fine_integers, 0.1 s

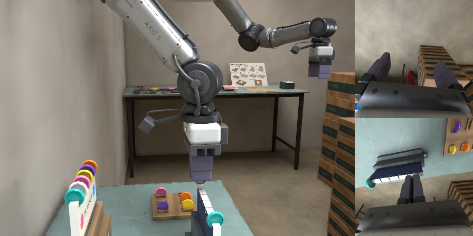R 46 -583 163, 1 0 -100, -19 98 0, 4. L 485 83 302, 0 0 -100, 0 100 0, 94. Base. Camera 50 -1130 387, -8 97 -21, 100 9 -1
4588,-58299,16323,-2987,31212,55,433,48504,8312,30204,-5,31416,-7,9400,0,0,0

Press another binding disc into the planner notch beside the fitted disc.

5716,-63073,16958,-2976,31212,34,32,48500,8328,30188,-4,31419,2,9400,3,-6,2
